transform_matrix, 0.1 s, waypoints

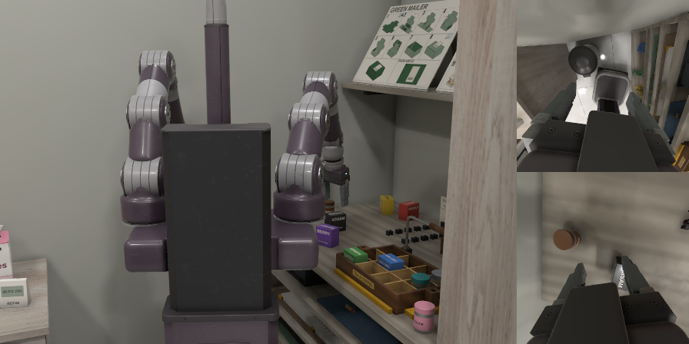R 543 -356 93, 21 -11 -97, -73 -68 -8, 67. L 431 162 132, 0 0 -100, 0 -100 0, 94. Base. Camera -1270 -67 605, 97 -2 -22, -2 -100 -1
right matrix: 0.654 -0.726 0.211 0.543 -0.724 -0.682 -0.105 -0.356 0.221 -0.084 -0.972 0.093; gripper: 0.067
left matrix: 1.000 0.000 -0.001 0.431 0.000 -1.000 0.001 0.162 -0.001 -0.001 -1.000 0.132; gripper: 0.094
base: 0.000 0.000 0.000

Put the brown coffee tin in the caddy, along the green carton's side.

right matrix: 0.854 -0.429 0.295 0.625 -0.414 -0.903 -0.116 -0.357 0.316 -0.023 -0.949 0.090; gripper: 0.068
left matrix: 1.000 0.000 -0.001 0.430 0.000 -1.000 0.000 0.162 -0.001 0.000 -1.000 0.133
